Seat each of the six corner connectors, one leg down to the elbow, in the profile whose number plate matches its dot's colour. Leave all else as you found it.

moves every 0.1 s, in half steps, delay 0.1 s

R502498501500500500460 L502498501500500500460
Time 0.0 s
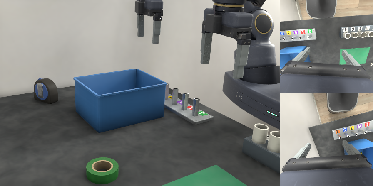C521 R505556519500600500541500409110e568467556 L544553427500600500540500409110e617466419

R502498501500500500460 L496500505500500500460
R503498499500500500460 L485504511500498500460
L462510523500494500460
R502500501500500500460 L437514537500492500460
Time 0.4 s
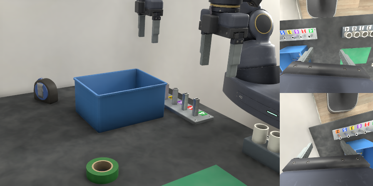C521 R505555519500600500541500409089e568467556 L542554429500600500542500409082e615467419

R502500501500500500460 L420518547500492500460
R502500501500500500460 L411520552499490502460
R502498501500500500466 L409522553499488502466
L406522554499488502500
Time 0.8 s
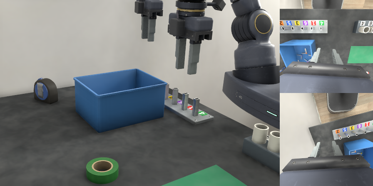C521 R505556519500600500541500409024e568467556 L521559440501600500549499413025e594474426

L406522554502488501500
R503498499 L405522556502490501500
L409522553501490503500
L414520551499490502500
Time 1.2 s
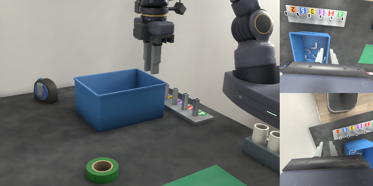C521 R505556519500600500540500409019e568467556 L501564451501600500556500417019e576487436

L434514538499492502500
L454510526499494502500
L478504512
hold
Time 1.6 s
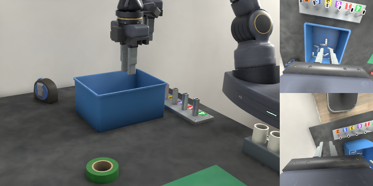C521 R505556519500600500540500409019e568467556 L490566457501600500559499420019e567498443

hold
hold
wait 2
R505498498 L503496497
hold
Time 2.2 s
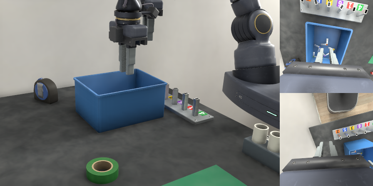C521 R505556519500600500540500409019e568467556 L490566457500600500559500419019e567498443

hold
hold
L504512500
L506528500
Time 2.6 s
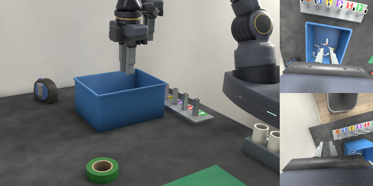C521 R505556519500600500541500409019e568467556 L490566457500600500559500419019e567498443

L509556499
L509578499502498501500
L511590500
L510586502
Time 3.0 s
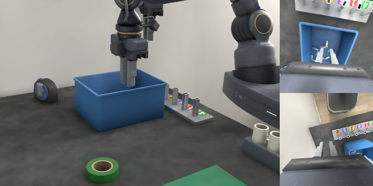C521 R505556519500600500540500409019e568467556 L491579457500600500560500420019e565501442

L510568502
L506540500
L504516500
hold
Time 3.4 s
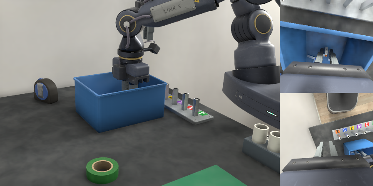C521 R505556519500600500540500409019e568467556 L492592458500600500560500420019e564504442

L503498499
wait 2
L503502499
L503506499
L503510499
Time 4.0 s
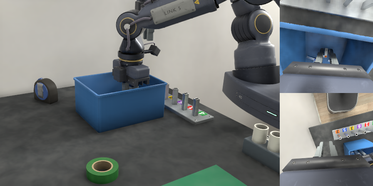C521 R505556519500600500540500409019e568467556 L492593458500600500560500420019e563504442

L503510499
L503506499
hold
hold
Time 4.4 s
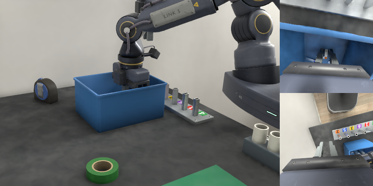C521 R505556519500600500540500409019e568467556 L492595458500600500560500420019e563505442

L503498499500500500480
hold
hold
hold
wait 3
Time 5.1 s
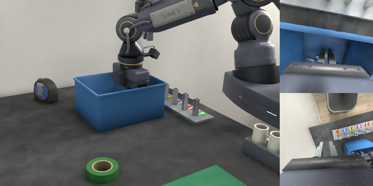C521 R505556519500600500540500409019e568467556 L492595458500600500560500420009e563505442

hold
R502498494497500501500 L500488500
R502498486496498500500 L498470499
R499498476492498499500 L494450498503500503500
R497498466488498497500 L495436496508504508500
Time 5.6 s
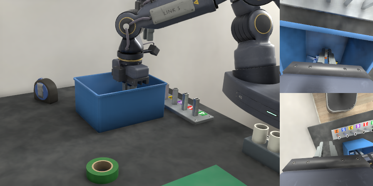C521 R505555517501600497541497409019e567467556 L492590458499600501560501420009e564503442

R496498457484498496500 L499434493514508514500
R496498448480496496500 L508448492519510521500
R494498441476496496500 L513460490524512525500
R493498439476496494500 L515464491525512528500
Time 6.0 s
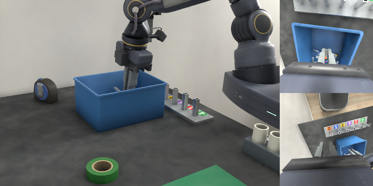C521 R503556506504599483543483411019e563469554 L492579456486598514553519417009e572493432

R492498436476496494500 L515464491527514529500
R494498437476496494500 L516464492526514526500
R494496437474496496500 L516462492528514527500
R493496439474494496500 L516462492527514529500
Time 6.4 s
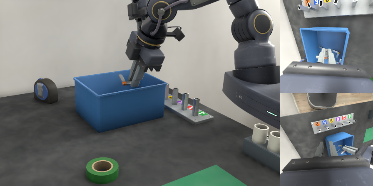C521 R501555493509594467544466417019e557471553 L495571455469589534538544419009e582486417

R494496437474494496500 L515462491525512528500
R494496437476496494500 L515464491526512526500
R493496439476496494500 L514468493523512523500
R493496439476496496500 L511474494516510518500
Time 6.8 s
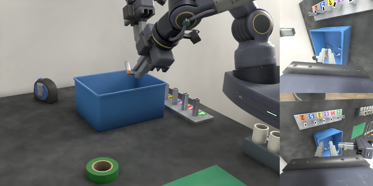C521 R500555480515586451546450426019e550475551 L498564453457574552520564426009e591488401

R492496440476496496500 L507484499499522523500
R493496443476496494500 L506492500475550544500
R494496448478496495500 L504498500456572558500e500534463
R494496456482498497500 L503498499450576562500
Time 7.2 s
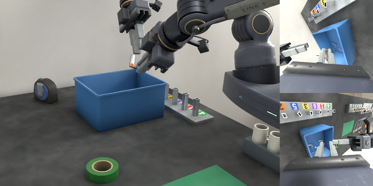C521 R498554469519577439546438436019e545479550 L499562453455569556486557419009e594491396

R497496466486498498500 L502498501452576562500
R500496474488498497500 L502500501452576562500
R501496483492498499500 L500500500462560549500
L502498501478532526500
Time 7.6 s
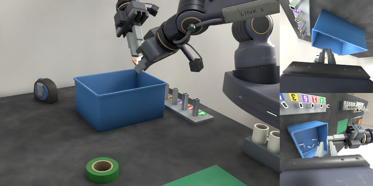C521 R497554461522570432545431444019e540483548 L498562452455569557425505435009e593499388

hold
hold
hold
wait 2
L502500501
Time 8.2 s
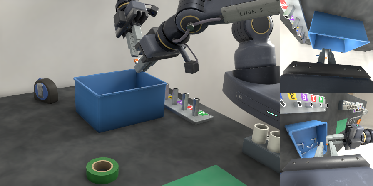C521 R497554461522570432546431444019e540483549 L499562453455570556422501437009e593499388

hold
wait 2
R504502495 L502498501
R506508492499500497500
R509514484
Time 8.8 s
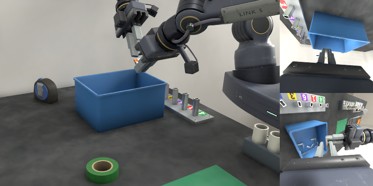C521 R497554461522570432545431444019e539483548 L499562453455570556422501437009e593499388

R508516482
R510514482
R507510488
R504504495
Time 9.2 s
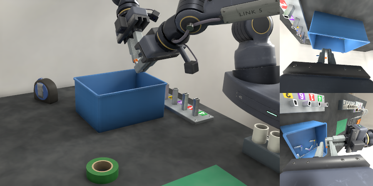C521 R499558457523569432545430444019e538485546 L498562453455570556422501437009e593499388

hold
hold
R502498501500502500481
hold
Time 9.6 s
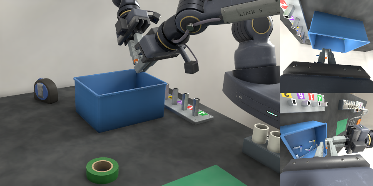C521 R499558457522569431544430444019e538485546 L499562453455570556422501437009e593499388

R502498501500500500500
hold
hold
hold
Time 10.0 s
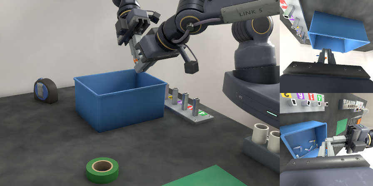C521 R499558457522569431544430444005e538485546 L499562453455570556422501437009e593499388

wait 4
L502498501499500502510
hold
hold
hold
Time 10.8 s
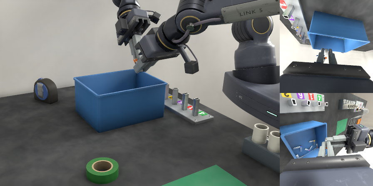C521 R499558457522569431544430444005e538485546 L498562453455570556422500437019e593499388

R501500503 L505496498
R501498507 L509490493
R503498519505500504500 L509486489496502498500
R505500535511502509500 L505486489488506493500
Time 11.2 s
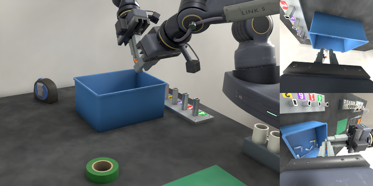C521 R499558459522570432545431443005e539484547 L500561451455570556422500438019e595498388

R511504552518504514500 L496494494479510489500
R516508565525504517500 L487504501473514487500
R523510570530504521500 L481512503469516485500
R524512573534504523500 L481512503468516482500
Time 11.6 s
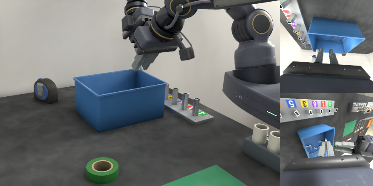C521 R501560471510583444551448432005e549476550 L497561451468583545416497446019e588496396

R524516573534504523500 L481512503466514482500
R524520573534504523500 L481512503466514484500
R523524575533506525500 L481512503468516484500
R523526575533506525500 L480510502468516484500
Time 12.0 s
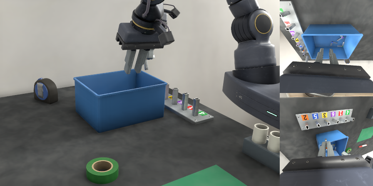C521 R505564485496593463555471421005e558470551 L493564451482594529411497455019e579497406

R522530568530504521500 L480510502468516484500
R519532558525504517500 L480508502468516484500
R513528542519504512500 L483508499471512486500
R510520524510502506500 L489504500478508491500
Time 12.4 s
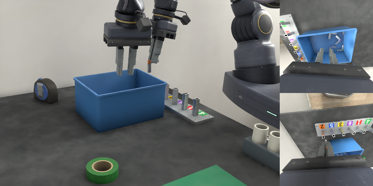C521 R509571499480596483554497416005e567466552 L488566451497600506406499467019e565505427

R505512509506500502500 L494502500487506495500
hold
L503500499
hold
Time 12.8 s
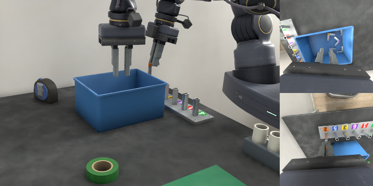C521 R509573501479597486554500416005e567466551 L487566452500600500405500470019e563507431

hold
hold
R503500499499500502500 L502512496
L500528494
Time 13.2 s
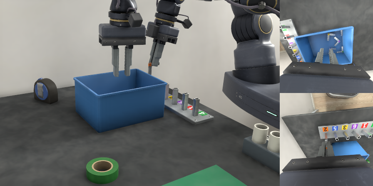C521 R509573500478597486554500416005e567466551 L487567451500600500405500470019e563508431

R504504502 L500556489
R502506501 L499576487
R502508501 L500590485
R503506499 L500586485
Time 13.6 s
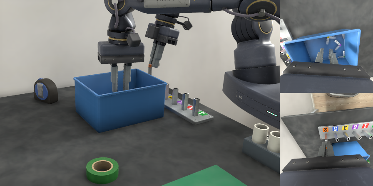C521 R509574501478596485554500416005e566467550 L486582449500600500405500470019e561513428

L501566487
L501540492
L502518496
hold
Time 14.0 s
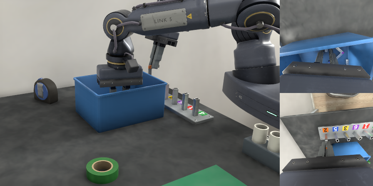C521 R510575501478596485554500416005e566467550 L486592447500600500405500470019e560517426

hold
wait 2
R503504499 L504502502
R503512499 L506506502500498500500
R503522499 L504508502
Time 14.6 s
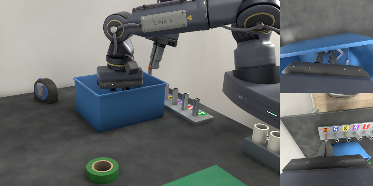C521 R509576501478596486554500416005e565467550 L486593447500600500405500469019e560517426

R503526499 L503508499
R503522499 L503506499
R503514499
R503508499
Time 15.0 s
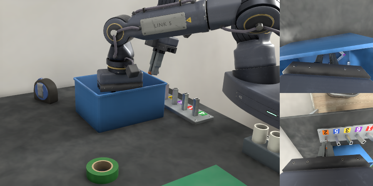C521 R509581501478596486554500416005e562468548 L486595447500600500405500469019e560517426

hold
R503502499500500500514 L502498501499500502481
hold
hold
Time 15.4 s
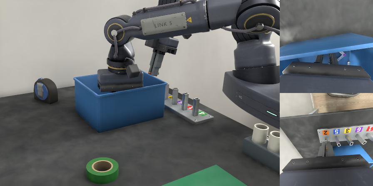C521 R509581501478596485554500416007e562468548 L486595447499600500405499469019e560517426

hold
R502498501
L503498499
R502496501 L504488502e496504498
R503492499 L504468506
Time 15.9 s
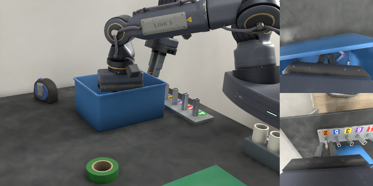C521 R509581501478596485554500416019e562468547 L486595447499600500405499469009e560517426

R503490499 L507448509504498502500
R503488499 L509436515510496502500
R501486498 L514440514520494504500
R500484496 L516456509530490506500
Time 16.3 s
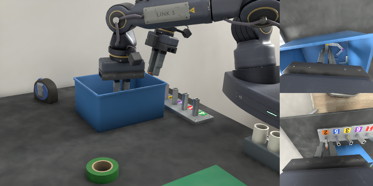C521 R509579501478596485554500416019e563468548 L487584450498600504406500467009e563511423

R501482492498500499500 L517468505536488508500
R502478490496500498500 L517472505538486507500
R500476489494500498500 L517470505538486507500
R498478484493502497500 L516470504537486509500
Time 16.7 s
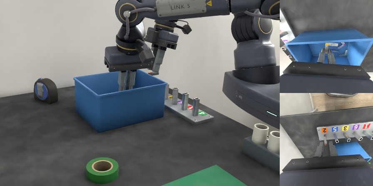C521 R509575499479596484554498416019e565467550 L490577451491595529409504459009e570507410

R494480478491504496500 L516470504537486509500
R494480472490502494500 L516470504536488508500
R492480468488502493500 L516468502537488509500
R492480466488504493500 L516468502537486509500
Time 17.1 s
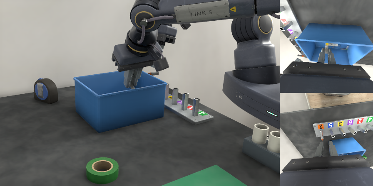C521 R508572495481596478552491415019e564467550 L493572452483586549412509453009e576507400

R492480466485504494500 L516468502538486507500e538524440
R493478465485504494500 L516468504536488506500e536530444
R491480464486504492500 L514472504532488507500
R492480462484504491500 L512478503524492506500
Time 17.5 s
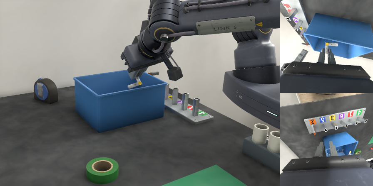C521 R506567487486594468549479415019e561469550 L496565453471566569417518447009e587512385

R491480464484504491500 L508486501523480486500
R490478466483504493500 L504494502529458451500
R491480464485504494500 L502498501533442427500
R489480463486504492500 L502498501534436419500
